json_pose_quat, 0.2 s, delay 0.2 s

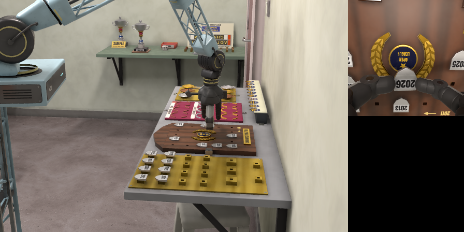R 729 305 56, 1 5 -100, 19 98 5, 29, tips 0 -28 158, 30 111 169, 0 24 161, -30 106 171. Base. Camera 469 -1407 651, 6 95 -30, 100 -7 0
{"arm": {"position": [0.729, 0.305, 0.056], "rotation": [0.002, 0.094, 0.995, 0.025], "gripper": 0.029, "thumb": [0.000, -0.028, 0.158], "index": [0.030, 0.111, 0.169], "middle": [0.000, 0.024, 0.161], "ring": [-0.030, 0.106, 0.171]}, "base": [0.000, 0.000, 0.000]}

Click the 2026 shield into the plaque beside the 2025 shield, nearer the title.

{"arm": {"position": [0.771, 0.384, 0.049], "gripper": 0.015, "thumb": [0.000, -0.026, 0.157], "index": [0.030, 0.111, 0.168], "middle": [0.000, 0.020, 0.159], "ring": [-0.030, 0.105, 0.172]}, "base": [0.000, 0.000, 0.001]}
